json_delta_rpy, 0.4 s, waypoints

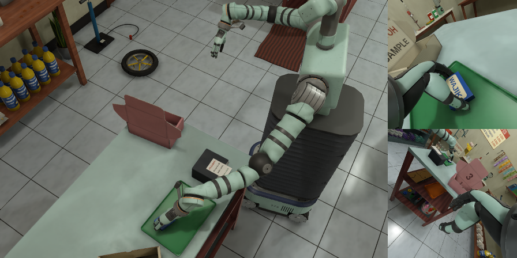R 493 -101 969, 2 10 -100, 26 96 10, 44, tips 13 11 105, 18 67 105, 3 67 106. L 478 733 821, 25 -15 -96, -51 -86 0, 68, tips 13 4 104, 18 -76 105, 4 -77 105. Base. Camera 218 1237 2180, 17 -57 -80, -95 -30 2

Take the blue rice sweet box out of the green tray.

{"right": {"position": {"x": -0.2, "y": 0.0, "z": 0.2}, "rotation": {"roll": 0.1, "pitch": 0.1, "yaw": 0.0}, "grip": 0.53, "thumb": {"thumb_x": 0.0, "thumb_y": 0.3, "thumb_z": 0.0}, "index": {"index_x": 0.3, "index_y": 0.8, "index_z": 0.0}, "middle": {"middle_x": 0.0, "middle_y": 0.2, "middle_z": -0.4}}, "left": {"position": {"x": -0.1, "y": 0.0, "z": 0.3}, "grip": 0.62, "thumb": {"thumb_x": 0.1, "thumb_y": -15.2, "thumb_z": 1.1}, "index": {"index_x": 0.0, "index_y": 8.6, "index_z": 0.1}, "middle": {"middle_x": 0.0, "middle_y": 3.6, "middle_z": -1.0}}, "base": {"forward": 0.1, "left": 0.0, "turn_left": 0.0}}
